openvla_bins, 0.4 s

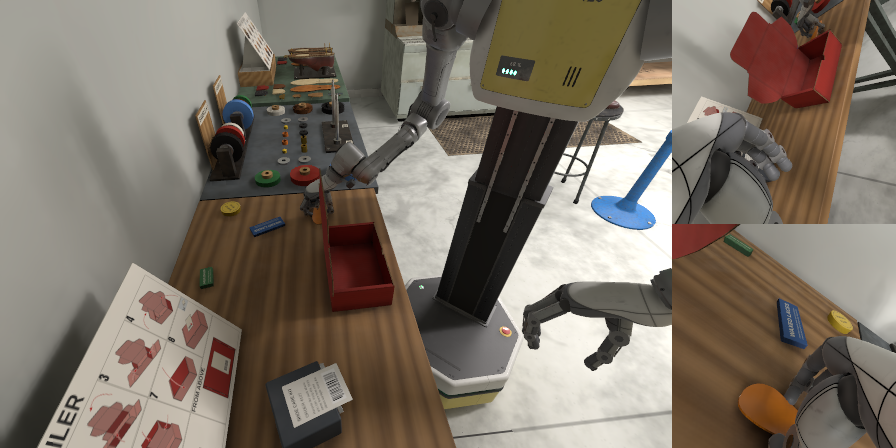R -62 -31 1125, 1 78 62, -100 7 -6, 18, tips 16 26 122, 17 74 123, 7 47 76, -10 43 67. L 347 185 496, -13 87 47, 82 36 -44, 59, tips 12 -13 134, 25 -88 135, 7 -88 136, -12 -89 131. Base. Camera 715, -2 -76 -65

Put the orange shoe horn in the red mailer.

126 85 91 128 128 128 8 128 126 129 127 130 129 128 128 125 127 129 126 128 128 128 128 128 128 146 128 128 128 128 128 128 128 128 128 128 128 128 128 128 128
